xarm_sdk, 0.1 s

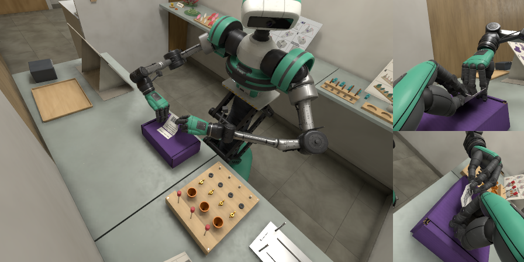R 509 -98 901, -2 15 -99, -20 97 15, 0, tips 13 46 120, 24 51 126, 3 49 124, -12 51 122, -28 53 109. L 484 -3 938, 21 -81 -55, -71 27 -65, 0, tips 13 -43 123, 24 -50 125, 5 -54 126, -10 -43 56, -22 -42 51. Base. Camera 896 490 1574, -50 -47 -73, -76 65 11
right.set_servo_cartesian([508.8, -97.9, 900.8, 171.5, 0.6, -168.5])
right.set_gripper_position(0)
right.move_thumb(13.1, 45.6, 119.6)
right.move_index(23.5, 50.6, 125.8)
right.move_middle(3.1, 48.8, 124.2)
right.move_ring(-12.2, 50.6, 121.7)
right.move_little(-27.7, 53.3, 109.5)
left.set_servo_cartesian([484.4, -2.5, 938.5, -130.3, -31.1, -141.9])
left.set_gripper_position(0)
left.move_thumb(13.3, -42.6, 122.9)
left.move_index(23.8, -49.5, 125.1)
left.move_middle(4.6, -53.6, 125.8)
left.move_ring(-10.1, -43.2, 55.8)
left.move_little(-21.9, -41.6, 51.2)
base.move(0.0, 0.0, 0.0)

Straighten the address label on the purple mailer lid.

right.set_servo_cartesian([508.5, -99.6, 891.0, 172.0, 0.3, -168.5])
right.move_thumb(8.7, 42.8, 120.3)
right.move_index(23.1, 48.9, 125.3)
right.move_middle(2.9, 50.1, 125.2)
right.move_ring(-12.2, 50.7, 121.7)
right.move_little(-27.7, 53.2, 109.5)
left.set_servo_cartesian([481.9, -5.4, 937.0, -131.1, -29.8, -141.8])
left.move_thumb(19.1, -70.7, 109.0)
left.move_index(18.6, -32.9, 116.9)
left.move_middle(4.5, -35.7, 115.2)
left.move_ring(-10.3, -43.5, 55.6)
left.move_little(-21.1, -40.7, 52.0)
base.move(-0.1, 0.0, 0.0)
